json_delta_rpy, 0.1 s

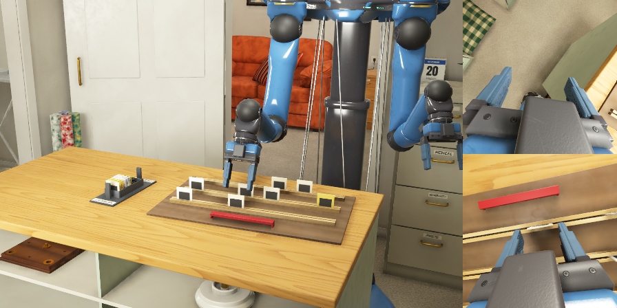R 608 -225 83, 44 -1 -90, -2 -100 0, 62. L 411 344 147, 45 17 -88, 36 -93 0, 94. Base. Camera 1998 205 629, -91 -29 -30, -31 95 1

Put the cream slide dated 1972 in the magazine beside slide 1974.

{"right": {"position": {"x": 0.1, "y": 0.1, "z": -7.5}}}
